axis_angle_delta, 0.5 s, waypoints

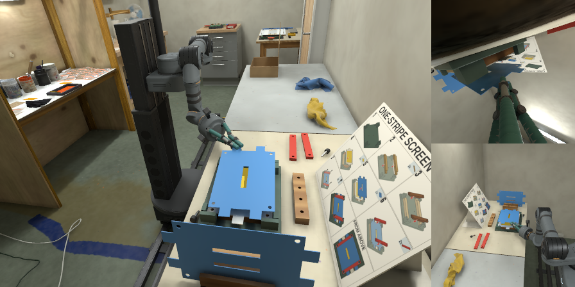R 464 -476 88, 72 -70 -6, 61 67 -43, 5. Base. Camera 586 -1234 572, -22 83 -52, 97 22 -7

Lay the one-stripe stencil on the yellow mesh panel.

position: 0.0 0.1 -1.3; rotation: -0.25 0.76 -0.60 1.1; gripper: 0.0
base: 0.0 0.0 0.0
